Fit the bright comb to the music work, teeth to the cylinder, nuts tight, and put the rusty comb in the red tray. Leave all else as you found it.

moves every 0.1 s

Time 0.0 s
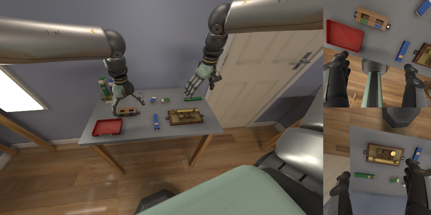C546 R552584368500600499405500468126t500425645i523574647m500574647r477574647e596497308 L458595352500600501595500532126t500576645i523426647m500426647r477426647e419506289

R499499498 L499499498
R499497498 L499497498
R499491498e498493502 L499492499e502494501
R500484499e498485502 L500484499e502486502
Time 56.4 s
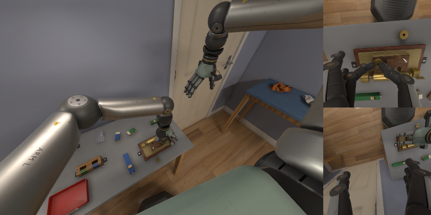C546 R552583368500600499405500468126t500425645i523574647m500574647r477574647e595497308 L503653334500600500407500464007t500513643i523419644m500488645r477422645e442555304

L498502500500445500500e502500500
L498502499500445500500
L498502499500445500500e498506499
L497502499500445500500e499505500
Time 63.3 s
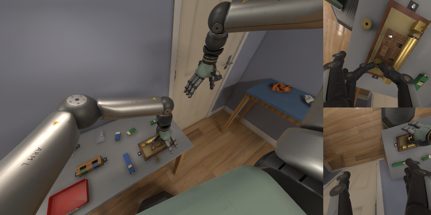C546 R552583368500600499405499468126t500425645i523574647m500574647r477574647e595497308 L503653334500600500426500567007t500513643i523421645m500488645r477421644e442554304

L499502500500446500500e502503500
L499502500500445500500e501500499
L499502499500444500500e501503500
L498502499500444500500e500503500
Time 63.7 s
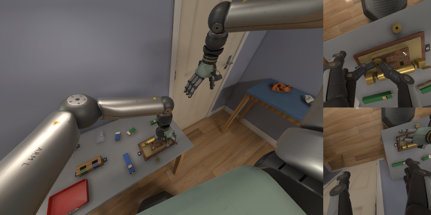C546 R552583368500600499405500468126t500425645i523574647m500574647r477574647e595497308 L503653334500600500402500480007t500513643i523421645m500488645r477421645e442554304

L498502499500446500500e500504500
L498502499500446500500e502502501
L498502498500445500500e502501501
L498502498500445500500e500503500
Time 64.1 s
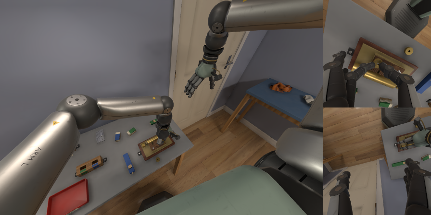C546 R552583368500600499405500468126t500425645i523574647m500574647r477574647e595497308 L503652334501600500440500420007t500513643i523421645m500488645r477421645e441554304

L498502498500445500500
L498502497500449501500
L498502497500468500500
L499502497500489500500
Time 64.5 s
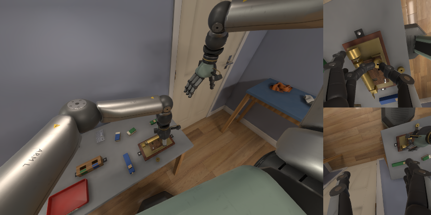C546 R552583368500600499405500468126t500425645i523574647m500574647r477574647e595497307 L503652334501600501514500401007t500513643i523421645m500488645r477421645e440559304

hold
hold
L499502497500502500500i500500499m500514494
L499501497500506500500t500497499i500494496m500509496r500495497
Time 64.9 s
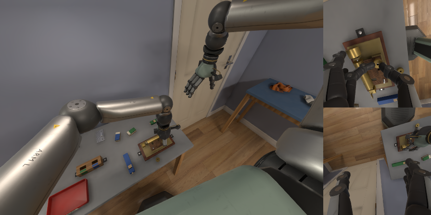C546 R552583368500600499405500468126t500425645i523574647m500574647r477574647e595497307 L503652334500600501515501401007t500513643i523422645m500488645r477421645e440559304

L499501497499524500500t500504501i500486492m500500499r500486492e505492501
L499501497499543500500t500508502i500481489m500493501r500481489
L500500497500551500500t500509502i500483489m500492502r500483489
L500500498501553500500t500511503i500488490m500491503r500488491e507485502
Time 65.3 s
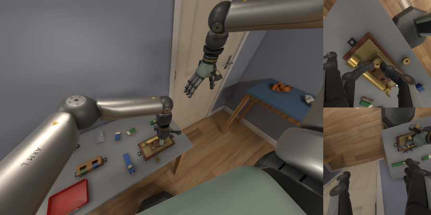C546 R552583368500600499405500468126t500425645i523574647m500574647r477574647e595497307 L503652334500600500472500404012t500515643i523406637m500485645r477406636e441554304

L500499499500553500500m500494502
L499498499500551500500t500503501m500498500
L499499498500552500500t500499500m500501499e507482500
L500499498500553500500
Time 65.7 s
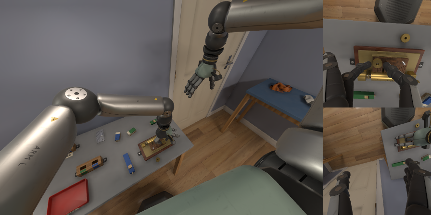C546 R552583368500600499405500468126t500425645i523574647m500574647r477574647e595497307 L503653334500600500408500462026t500523645i523402633m500479647r477398630e444547304

L500500498500552500500i500496496m500501500e507490499
L499501498500551499500e500501500
L499501499500552499500e500503500
L499501499500552500500e500503501
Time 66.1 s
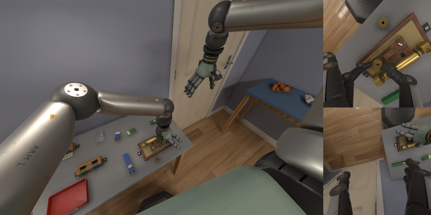C546 R552583368500600499405500468126t500425645i523574647m500574647r477574647e595497307 L503653334500600500408500539024t500521645i523402633m500480647r477398630e445544304

L499500498501551500500i500496496e502503500
L500499498501551500500e501500500
L499500498500553500500e501502500
L499499499500553500500e502501500
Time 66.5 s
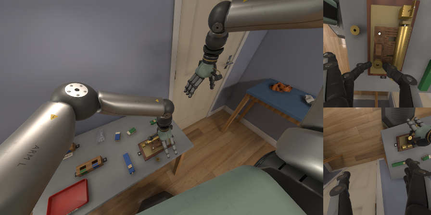C546 R552583368500600499405500468126t500425645i523574647m500574647r477574647e595497307 L503653333500600501453499588024t500522645i523402633m500480647r477398630e445544304

L499499499500552500500i500496496e502499500
L499498498500552500500e501500500
L499497498500552500500e500500500
L499497499500553500500e501498500
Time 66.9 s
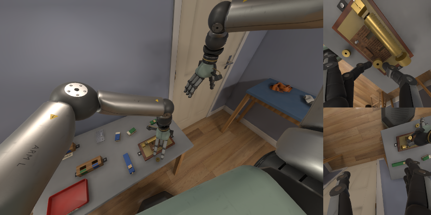C546 R552583368500600499405500468126t500425645i523574647m500574647r477574647e595497307 L503653333500600500540500592024t500522645i523403634m500480647r477398630e445544304

L499498499500551500500e501499500
L500499499500551499500i500496496e501502500
L499500499500552499500e501502500
L499500499501552500500e502502500
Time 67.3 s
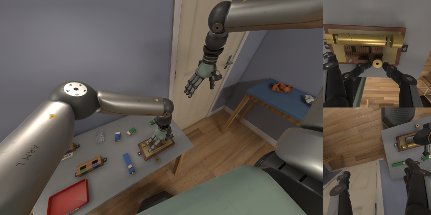C546 R552583368500600499405500468126t500425645i523574647m500574647r477574647e595497307 L502653334500600500593500537024t500522645i523403634m500480647r477398630e445544304

L499500499501552500500e502503500
L500501499500552500500e503503500
L500501499500552500500i500496497e503501500
L500500499500551500500
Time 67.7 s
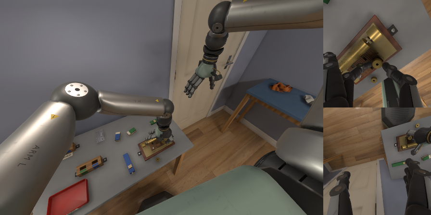C546 R552583368500600499405500468126t500425645i523574647m500574647r477574647e595497307 L503653334500600500595500469024t500522645i523403634m500480647r477398630e445544304

L499499499500552500500
L499498499500548500500i500496496
L500498499500530499500
Li500496497
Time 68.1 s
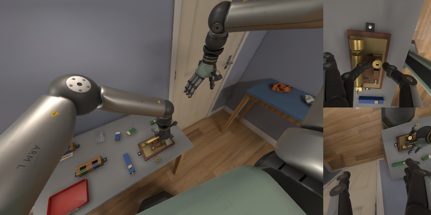C546 R552583368500600499405500468126t500425645i523574647m500574647r477574647e595497308 L503653334500600500548500413024t500522645i523401632m500480647r477398630e449538303

L499499499500501500500
hold
Lt500498500i500499499m500502500
L499499498500499500500t500495500m500505500
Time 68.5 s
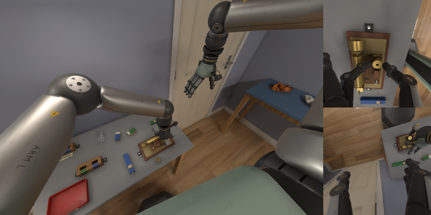C546 R552583368500600499405500468126t500425645i523574647m500574647r477574647e595497307 L503653334500600500548500412023t500521645i523397629m500480647r477398630e449538303

L499500498500498500500t500499500m500501500
Lt500495498i500501501m500507497
L499499499500497500500t500495498i500505504m500509497r500502502
L499499499500493500500t500494498i500505505r500504503
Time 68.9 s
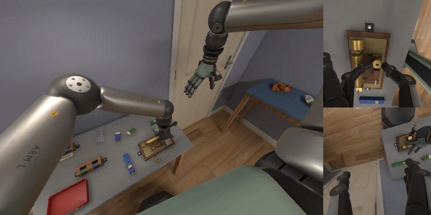C546 R552583368500600499405500468126t500425645i523574647m500574647r477574647e595497308 L502653334500600500550500414018t500519645i523399630m500483646r477398630e449538303

L500499498501485500500i500506505
L500500498501469500500i500505504r500503502
L499500498500454500500r500505504
L499501498499447500500r500505504
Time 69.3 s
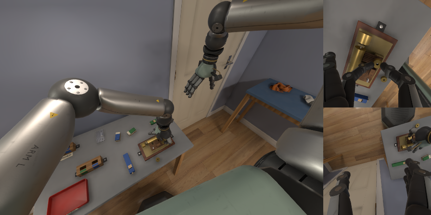C546 R552583368500600499405500468126t500425645i523574647m500574647r477574647e595497308 L503653334500600501576500436013t500516644i523404635m500486645r477402633e446542304

L499502497500445500500t500496499i500502501m500506498r500505504
L500502497500445500500t500496499i500503502m500506498
L500502497500445500500t500495499i500504502m500508498r500503502
L500502497500445500500i500505503m500509497r500503502
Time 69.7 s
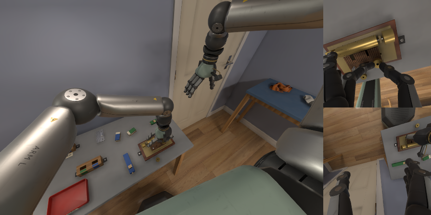C546 R552583368500600499405500468126t500425645i523574647m500574647r477574647e595497308 L502652334500600501597500523008t500513643i523408637m500487645r477408637e442550304

L500502498500445500500t500496499i500506503m500510497r500503502
L501503498500446500500t500495498i500505503m500511496r500504502e500511499
L501503498500446500500t500494498i500505503m500512495r500504503e504500500
L501503498500445500500i500504503m500513494r500505503e503503500
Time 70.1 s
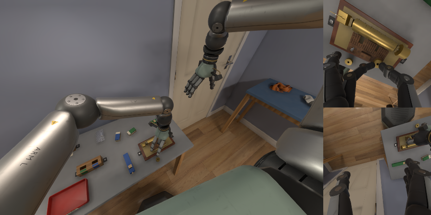C546 R552583368500600499405500468126t500425645i523574647m500574647r477574647e595497308 L503652334500600501549500587007t500513643i523414641m500488645r477412640e441554304

L501503499500445500500t500493497i500505503m500514494r500505503e503505500
L500502499500444500500i500505503r500503501e503501500
L500502499500445500500i500505502r500503501e501503499
L500502499500445500500m500515494r500503502e502503500
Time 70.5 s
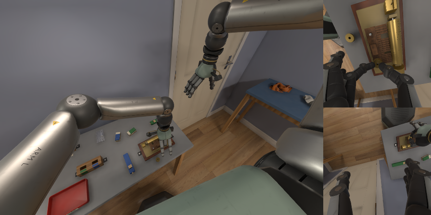C546 R552583368500600499405500468126t500425645i523574647m500574647r477574647e595497308 L503653334500600500480500598007t500513643i523419644m500488645r477416642e441554304

L500502499500445500500i500503501r500505502e501504499
L500502499500445500500e503501500
L499502499500444500500e503497500
L499502499500445500500e502500500
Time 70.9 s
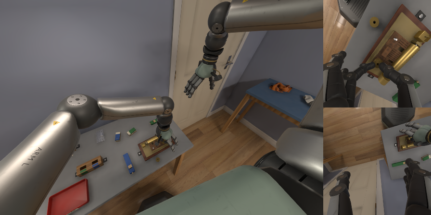C546 R552584368500600499405500468126t500425645i523574647m500574647r477574647e595497308 L503653334500600500409500541007t500513643i523422645m500488645r477422645e442554304

L499502499500445500500e501503500
L498502499500445500500e500504500
L498502499500446500500e500505500
L498502499500445500500m500513494r500501501e501501500
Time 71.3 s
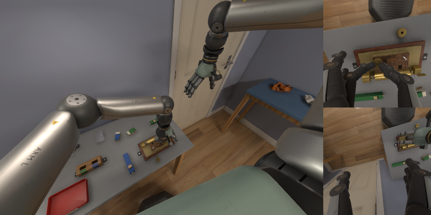C546 R552583368500600499405500468126t500425645i523574647m500574647r477574647e595497308 L503652334500600500408500461007t500513643i523422645m500488645r477422645e441554304

L498502498500445500500e502502501
L498502498500445500500e500504500
L498502498500445500500
L498502497500446501500e498513498
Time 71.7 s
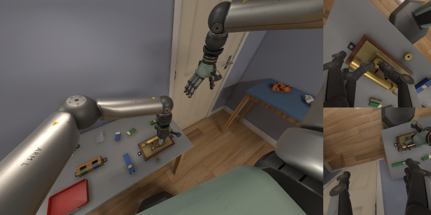C546 R552583368500600499405500468126t500425645i523574647m500574647r477574647e595497308 L503652334500600500466500406007t500513643i523422645m500488645r477422645e441556304

L498502497500448500500
L499502497500468500500m500515494
hold
hold
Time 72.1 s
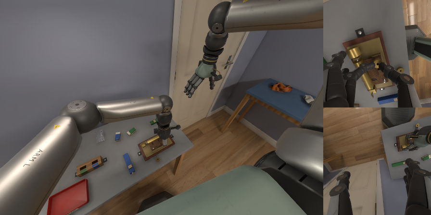C546 R552583368500600499405500468126t500425645i523574647m500574647r477574647e595497308 L503652334500600501515501401007t500513643i523422645m500488645r477423645e440559304

hold
L499502497500501500500t500494498i500498499m500513495r500497499
L499501497500506500500t500501500i500489494m500504498r500488493
L499501496499525500500t500509502i500483490m500494501r500486492
L499501497499544500500t500511502i500481488m500490502r500481487e505489501
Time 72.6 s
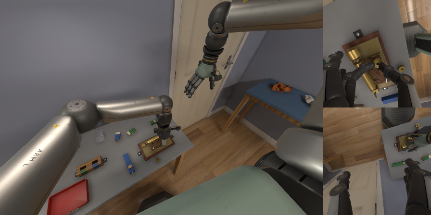C546 R552583368500600499405500468126t500425645i523574647m500574647r477574647e595497307 L503652334500600500498500400008t500513643i523414640m500487645r477414641e440558304

L500500497500552500500t500513502i500484489m500489502r500487491
L500499498500554500500m500490502r500489492e508483502
L500499499500554500500t500504500i500495496m500496500r500494495
L500499499500553499500t500501500m500499500r500496497
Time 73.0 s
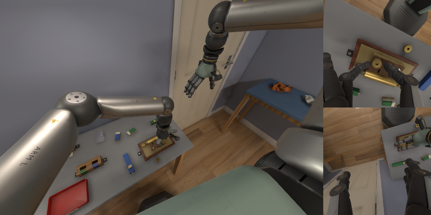C546 R552583368500600499405500468126t500425645i523574647m500574647r477574647e595497307 L503652334500600500427500431031t500525645i523398630m500476647r477398630e442551304

L499500499500553499500m500501500e506482500
L499500499500553500500r500497497
L499501498500553500500m500501500r500499499e509490499
L500501498500553500500r500499499e502498500
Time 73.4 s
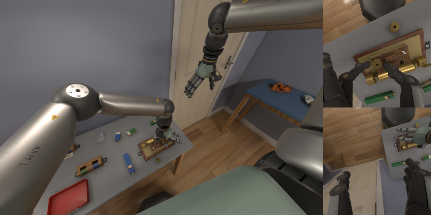C546 R552584368500600499405500468126t500425645i523574647m500574647r477574647e595497308 L503653333500600500400500506030t500525645i523398629m500477647r477398630e445545304

L499501499501552500500e501503500
L499501499500552499500e501504500
L499501499500553500500e502501500
L500501499500553500500e504501500
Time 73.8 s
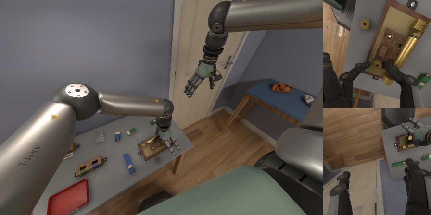C546 R552583368500600499405500468126t500425645i523574647m500574647r477574647e595497307 L503654334500600500428500569030t500525645i523398629m500477647r477399630e445545304

L500501498500553500500e502505500
L500501499500554500500e499505501
L499501499500554500500e502504500
L499500499500549500500e500502501
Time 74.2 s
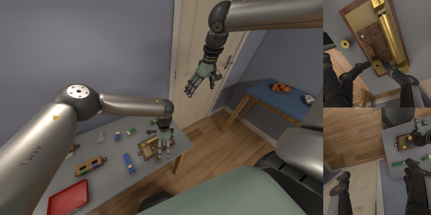C546 R552583368500600499405499468126t500425645i523574647m500574647r477574647e595497307 L503654334500600500500500600030t500525645i523398629m500477647r477399630e445545304

L499500498500531500500
hold
L500500498
hold
